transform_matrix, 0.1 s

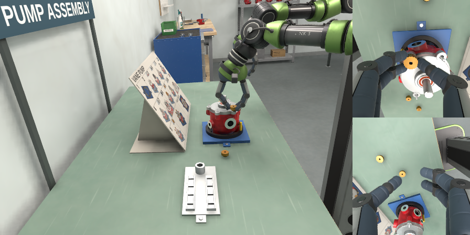R 295 -163 1011, 0 0 -100, -99 12 0, 30, tips 0 -24 146, 12 23 147, -12 23 146. L 323 130 977, -2 1 -100, 100 3 -2, 14, tips 0 17 145, 12 -14 146, -12 -13 146. Base. Camera 279 959 1319, 26 -87 -41, -97 -24 -9
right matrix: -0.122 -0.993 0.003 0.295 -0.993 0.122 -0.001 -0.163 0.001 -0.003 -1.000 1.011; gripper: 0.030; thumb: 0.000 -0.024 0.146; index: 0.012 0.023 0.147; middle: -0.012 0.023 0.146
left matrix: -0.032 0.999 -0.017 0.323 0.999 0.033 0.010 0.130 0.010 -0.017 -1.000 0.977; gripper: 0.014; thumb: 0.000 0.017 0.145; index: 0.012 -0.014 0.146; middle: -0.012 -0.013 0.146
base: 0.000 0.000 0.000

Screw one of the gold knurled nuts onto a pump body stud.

right matrix: -0.122 -0.993 0.002 0.295 -0.993 0.122 -0.002 -0.163 0.002 -0.003 -1.000 1.012; index: 0.012 0.022 0.147; middle: -0.012 0.023 0.147
left matrix: -0.067 0.998 -0.003 0.322 0.998 0.067 0.000 0.130 0.000 -0.003 -1.000 0.978; gripper: 0.012; thumb: 0.000 0.017 0.144; index: 0.012 -0.015 0.146; middle: -0.012 -0.014 0.146
